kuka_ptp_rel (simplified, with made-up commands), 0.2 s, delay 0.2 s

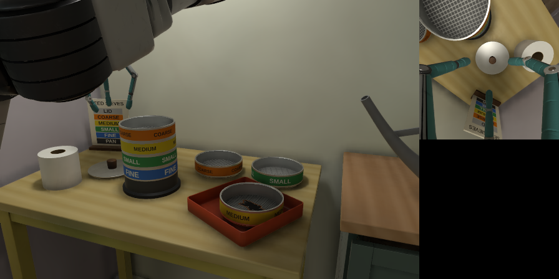R joints 117 16 -101 82 -71 88 143, 545 55 205, 0 -1 -100, -18 98 -1, 83, tips 0 -48 200, 42 25 199, -41 24 199. Torso joints 254. Base. Camera -246 -473 385, 91 28 -30, 29 -96 -1

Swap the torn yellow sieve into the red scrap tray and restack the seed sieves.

PTP_REL {A1 -3.35, A2 -0.87, A3 -1.72, A4 -0.14, A5 -2.58, A6 -3.25, A7 0.61}
GRIP(61.1)
SET_thumb({thumb_x 0.0, thumb_y -2.8, thumb_z 0.0})
SET_index({index_x 2.6, index_y 1.2, index_z 0.0})
SET_middle({middle_x -1.6, middle_y 1.2, middle_z 0.0})
